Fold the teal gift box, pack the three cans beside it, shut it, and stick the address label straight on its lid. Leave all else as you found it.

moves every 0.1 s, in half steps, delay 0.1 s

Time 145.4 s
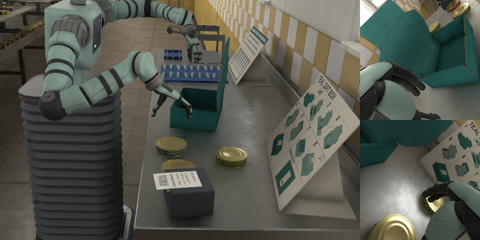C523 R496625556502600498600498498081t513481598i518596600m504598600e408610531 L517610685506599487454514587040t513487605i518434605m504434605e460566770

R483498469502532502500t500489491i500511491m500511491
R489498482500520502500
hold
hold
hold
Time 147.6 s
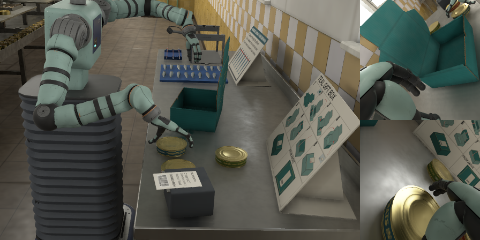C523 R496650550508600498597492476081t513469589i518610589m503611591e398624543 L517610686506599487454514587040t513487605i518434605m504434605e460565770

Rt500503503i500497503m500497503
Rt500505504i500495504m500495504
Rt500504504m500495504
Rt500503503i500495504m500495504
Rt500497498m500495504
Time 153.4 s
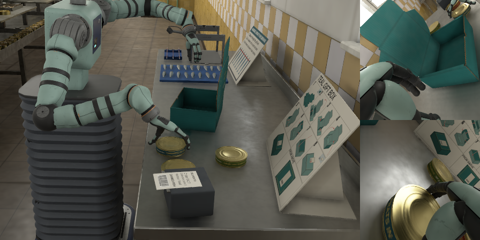C523 R495650550508600498597492476081t513470591i518602597m503603598e397624544 L517610686506599487454514587040t513487605i518434605m504434605e460565770

Ri500497501m500495503
Ri500499500m500495503
Rt500500499m500495503
Rm500497502
Rt500505503i500494502m500498500
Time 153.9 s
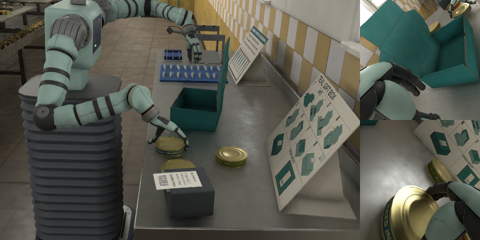C523 R495650550508600498597491476081t513469590i518599599m503595603e397624544 L517610686506599487454514588040t513487605i518434605m504434605e460565770

Rt499510507i499490504m500495500
Rt500514509i499487505m500493501
Rm500493501
Rt499511506i500486505m500490502
Rt499510505i500484505m500488503
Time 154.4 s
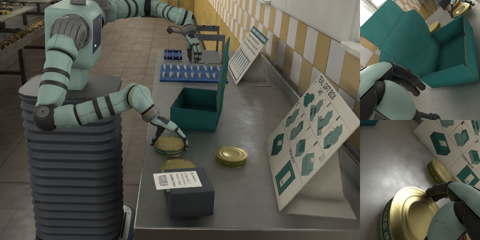C523 R495650550508600498597491476081t514479597i518593601m503592603e398624544 L517610686506599487454514587040t513487605i518434605m504434605e460565770

Rt499509504i500485505m501488503
R498498500
R498488500
R498470502i499485504
R500436502
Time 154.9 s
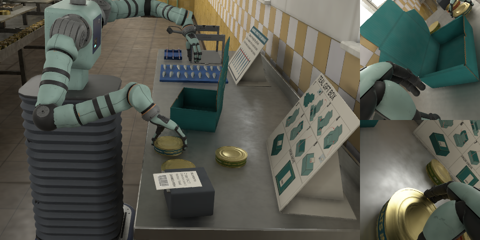C523 R495649550508600498597491476081t514482599i518591603m503589605e398624543 L517610686506599487454514587040t513487605i518434605m504434605e460565770

R500408502
R500394506t498506502
R503398516500498500500
R512416543500494500500t497505502m500490501
R521438569500492500500
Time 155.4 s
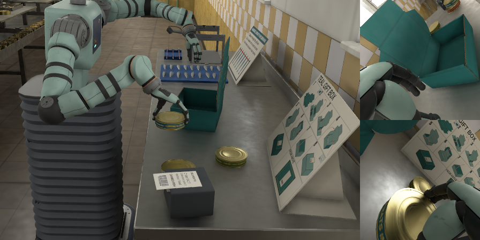C523 R496625553508600498597491477081t514482599i518591603m503589605e405614535 L517610686506599487454514588040t513487605i518434605m504434605e460565770

R525466587500490500500e576488503
R528486595502488500500
R528496599502488500500
R528500599502488500500
R528500597502488498500e576518545
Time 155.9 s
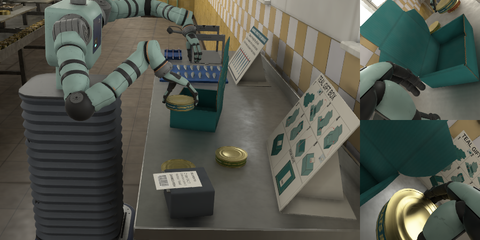C523 R504620577508600498599492487081t513481599i518590603m503589606e426611535 L517610686506599487454514588040t513487605i518434605m504434605e460565770

R528498597502488498500e574522555
R526498597500488500500e574516559
R528498597500488500500i499486503m501489501
R528500599502486498500
R526500599502486498500
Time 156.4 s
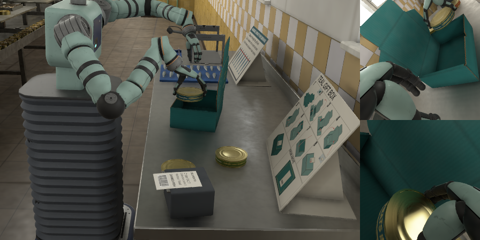C523 R513621604508600499600492498081t513481599i518590603m503588606e446615550 L517610686506599487454514588040t513487605i518434605m504434605e460565770

R526500597502488500500
R528500595502488500500
R528500595502488498500
R525498589502490498500
R512498554
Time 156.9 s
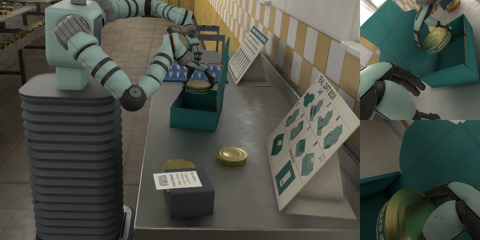C523 R522622631508600500599492509081t513481599i518590603m503588606e461615569 L517610686506599487454514587040t513487605i518434605m504434605e460565770

R501496518500496500500
hold
R498496496502500498500
hold
Rt499506502i499486504
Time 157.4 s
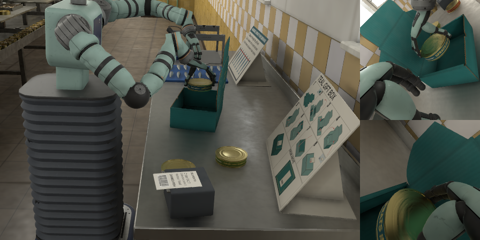C523 R523622636509600501599491511081t513481599i518590603m503588606e464614574 L517610686506599487454514587040t513487605i518434605m504434605e460565770

R498496498
hold
R498496496
hold
hold
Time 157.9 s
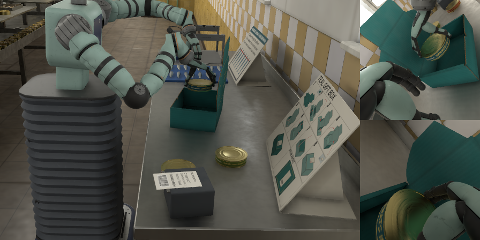C523 R523622635509600501599491511081t513481599i518590603m503588606e464614574 L517610686506599487454514587040t513487605i518434605m504434605e460565770

hold
R502538502i499484503m501490501
R508580506
R508592506
R508588506500500500500
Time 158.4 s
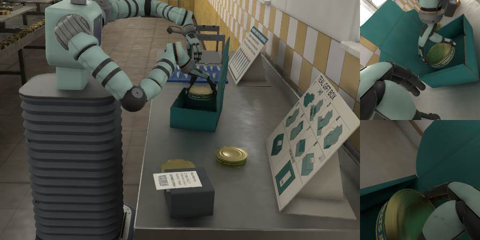C523 R525631636509600501599491511081t513480598i518589603m503588606e461617573 L517610686506599487454514587040t513487605i518434605m504434605e460565770

R504572504
R498554502t498506503i499489503m501493501
R496528500t498502501i500496501m500498500
Rt500500499i500501500m500501500
Rt500500499i500500499m500501499
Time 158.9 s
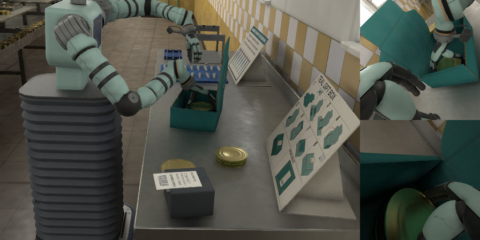C523 R526649637509600501599491511081t513479598i518591603m503589606e457622574 L516609686506599487454514587040t513487605i518434605m504434605e460565770

Rt500498499i500500499m500501499
Rt499497498i500500499m500501498
Rt497495497i500506497m500507496
Rt497493495i500512493m500512492
Rt497494495i500511493m500513492
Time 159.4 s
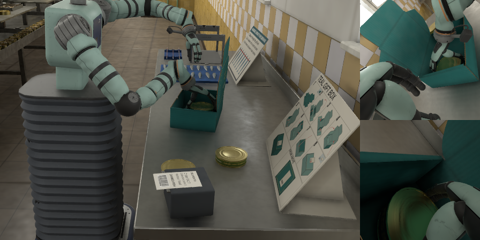C523 R526649637508600501599492511081t513475595i518596600m503595602e457622574 L517610686506599487454514587040t513487605i518434605m504434605e460565770

Rt498496495i500506496m500508495
R498492498m500503498
R496454500t498500498
R492414500t501501500e524478503
R490398498t502503503e530472503
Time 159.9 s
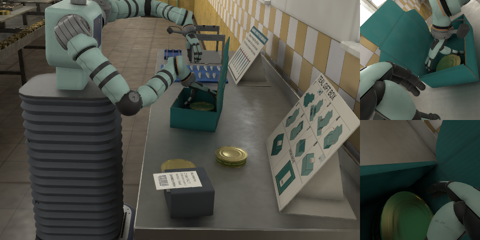C523 R526643637508600501599491511081t510470589i518604594m503605596e458621574 L517610686506599487454514587040t513487605i518434605m504434605e460565770

R488402492t502502502
R483422463500498502500t501504503i500497501m500498500
R481444431t501501501i500500499m500501499
R479470409500498502500i500502499
R478488401500496502500i500504498m500503498
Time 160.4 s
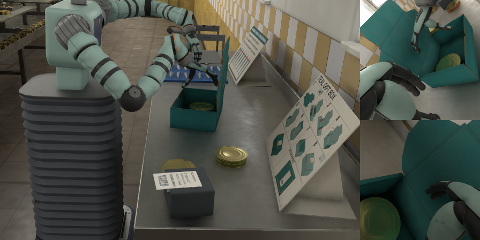C523 R522622627508600501599492512081t512473592i518603594m503605595e461616569 L517610686506599487454514587040t513487605i518434605m504434605e460565770

R476496399498496502500
R476498399498498502500t500499499i500502498m501502498
R476496399500498504500i500501499
R478496401500496504500t500498499i500501499m500502499
R478498401498496502500e434486445
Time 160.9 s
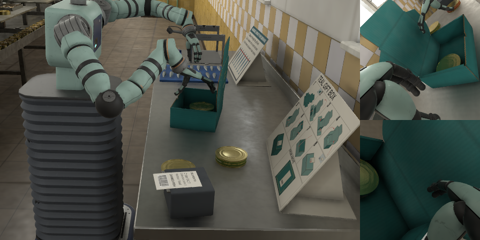C523 R515622599506600501599494515081t512472592i518607592m504608593e446613547 L517610686506599487454514587040t513487605i518434605m504434605e460565770

R478498401498498502500t500498499i500502499m500501499e434488453
R478496403500498502500e436484457
R478498401498496502500t500499498i500502499m500501499e437484464
R478498401498496502500e441484470
R482498403498498502500t500499499i500501499m500502499e451486478
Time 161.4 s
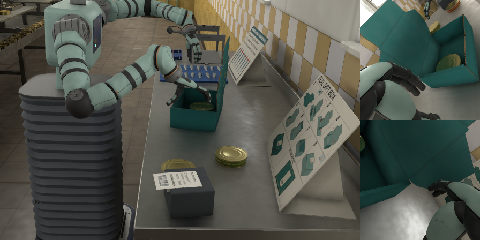C523 R509622571505600501598495519081t513470590i518609591m503609592e427608534 L517610686506599487454514587040t513487605i518434605m504434605e460565770

R500498406498498502500t500499499e472490487
R522500409498496502500e502490494
R549504424498496504500e536492503
R570506437498496504500e563492514
R582506445498496502500e577492523
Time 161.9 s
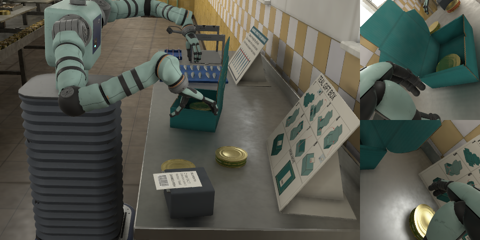C523 R513622548502600501597498523081t513469589i518610590m503611591e423605531 L516610686506599487454514587040t513487605i518434605m504434605e460565770

R584506451498496502500
R584504451498496502500
R578504455498496500500
R547500476
R516496497496500498500
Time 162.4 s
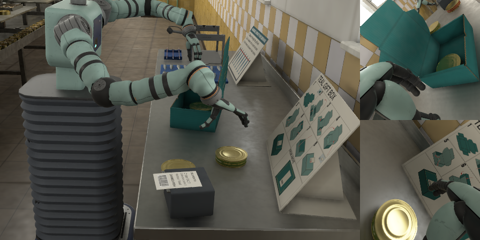C523 R537625532499600502596500527081t513469589i518610590m503611591e445600538 L517610686506599487454514588040t513487605i518434605m504434605e460565770

hold
hold
hold
R498498502
R506518504500500496500
